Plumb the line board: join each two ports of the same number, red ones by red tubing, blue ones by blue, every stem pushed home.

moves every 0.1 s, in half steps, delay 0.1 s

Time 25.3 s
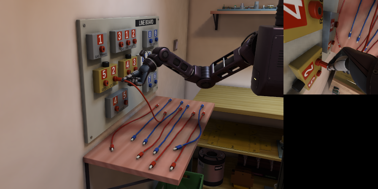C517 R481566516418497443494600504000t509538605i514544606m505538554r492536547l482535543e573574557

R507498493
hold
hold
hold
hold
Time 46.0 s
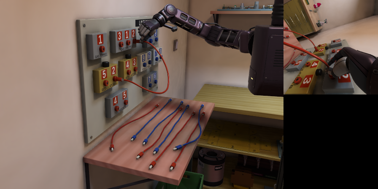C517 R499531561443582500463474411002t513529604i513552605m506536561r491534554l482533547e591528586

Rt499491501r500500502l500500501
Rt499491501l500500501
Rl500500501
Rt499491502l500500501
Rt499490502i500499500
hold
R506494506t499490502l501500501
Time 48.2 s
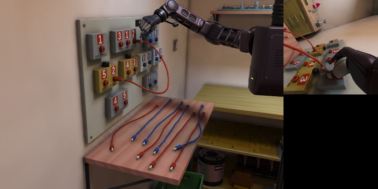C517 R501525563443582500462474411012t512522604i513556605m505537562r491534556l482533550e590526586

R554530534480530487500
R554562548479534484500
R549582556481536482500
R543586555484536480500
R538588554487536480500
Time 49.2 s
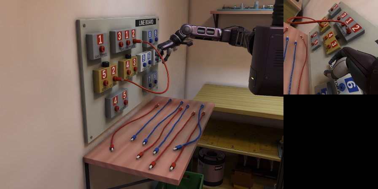C517 R524562590473596505413477457012t512522604i513556605m505537562r491534556l482533550e620529590

R527592557505532482500
R525592557507532483500
R525590557511532483500
R523590559513532484500
R525590560514532486500
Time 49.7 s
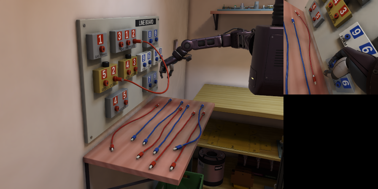C517 R532586606491598516402493483012t512522604i513556605m505537562r491534556l482533550e622531590

R526590563516532487500
R525586564519532489500
R524584569521532490500e471524497
R525578574523532491500
R523570580525532495500
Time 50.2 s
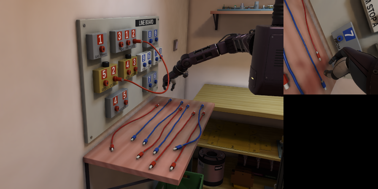C517 R539609624507595531401504512012t512522604i513556605m505537562r491534556l482533550e617537590

R526562584527532496500
R522550586526530498500
R513542574523528498500
R507538555520522499500
R502526530514514500500
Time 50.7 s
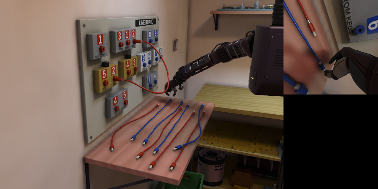C517 R545624646520587545407502538012t512522604i513556605m505537562r491534556l482533550e607548587

hold
hold
hold
hold
R499498497
R498502496
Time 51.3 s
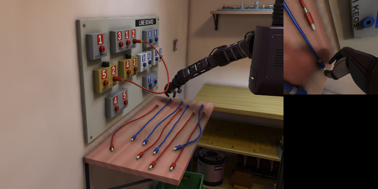C517 R545626649522585548409500542012t512522604i513556605m505537562r491534556l482533550e602552585

R493512496500496500500
R490522493500492500500
R493526493
R497522493503498499500
hold
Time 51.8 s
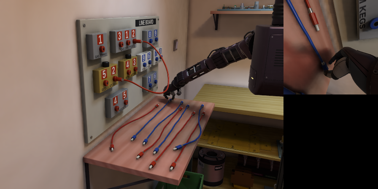C517 R543630648521585549408500538012t512522604i513556605m505537562r491534556l482533550e599555583

R501502496
hold
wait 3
R499496497
hold
hold
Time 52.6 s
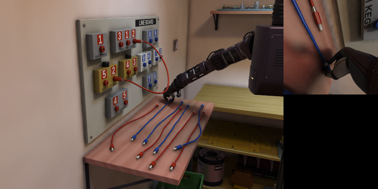C517 R543632648521584550408500538012t512522604i513556605m505537562r491534556l482533550e598557582

hold
Rt500505500i500496500
R501500496
Rt500505500
Rt500505500i500496500
Rt500504500i500496500
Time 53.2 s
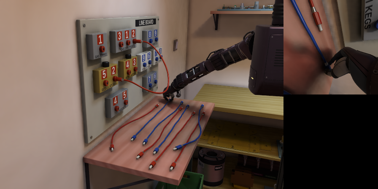C517 R543632648521584550408500538006t512526604i513553605m505537562r491534556l482533550e598557582

Rt500501500i500498500
Rt501510497i501491497m500500499r500500498l500500499
Rt502519492i503482492m500500497l500500498
Rt503525489i504477489r500500497
Rl500500498
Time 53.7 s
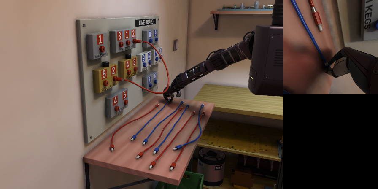C517 R543632648521584550408500538003t512529604i513551605m505537561r491534554l482533549e598557582

Rt503524489i504477489m500500497r500500498l501500498
Ri503477489r500500498
Rt504523490r500500498l501500498
R502494497498498499500t505523490m500500498r500500498l500500498
R504478493499494494500
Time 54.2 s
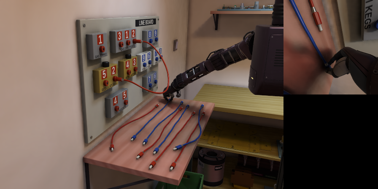C517 R543632648521584550408500538002t511529604i514551605m505537557r492534551l483533546e598557582

R506458492502488487500m500500498r500500498l500500498
R507446486502476475500
R507440478504464464500m500500498r500501498
R502440468504456462500
R498442460502452461500t505524489m500500498l500501499
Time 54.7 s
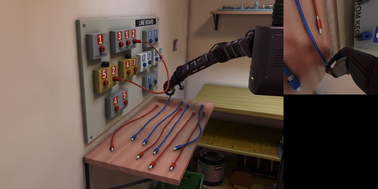C517 R544620645526578556404519519002t512529604i513550605m505537555r492534549l482533544e603548586

R495446456501450462500
R491450456504448464500r500501499
R489452455504446469500
R489454455504444472500
R491456456507442476500
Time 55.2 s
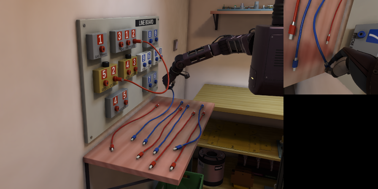C517 R542607635520569570415548477002t514529604i513550605m505537553r492535548l482534543e608539589

R490460460508442477500
R485466468510442481500r499501499l500501500
R477474480513442484500
R470486495513444487500e486494500
R467494507514450490500
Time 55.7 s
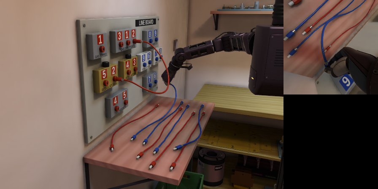C517 R537598628492560579446564446002t514529604i513550605m505537553r491536547l482535543e612535590

R469498511512464493500t501524490
R476500508508478496500
R486498503
hold
R501498498502500501500
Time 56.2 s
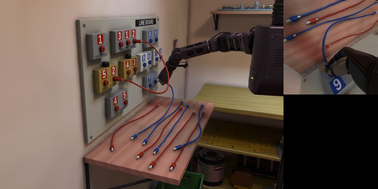C517 R530598630476556579462570439002t514529604i513550605m505537553r491536547l482535543e607535589

hold
R502498497
hold
hold
R504498498499494494500
R506498499497488491500
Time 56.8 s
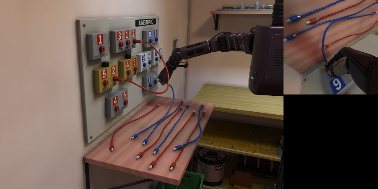C517 R530598630476555580462570440002t514529604i513550605m505537553r491536547l482535543e607535589

R503498499494484487500
R500498500493482486500
R498498499494484487500
R498498499495488489500
R498498499497492493500
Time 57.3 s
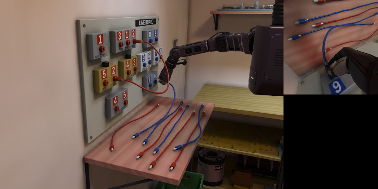C517 R531598631472562574478571433002t514529604i513550605m505537553r491536547l482535543e604536589

hold
hold
hold
R501500498502502504500t500524489
R497500501504502508500
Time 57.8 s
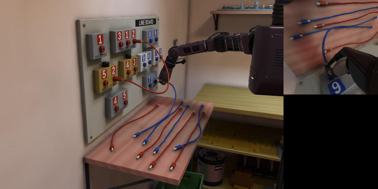C517 R530598631471563572483570431002t514529604i513550605m505537553r491536547l482535543e602536588

R494500501
R492498502
R490498501
R490498501
hold
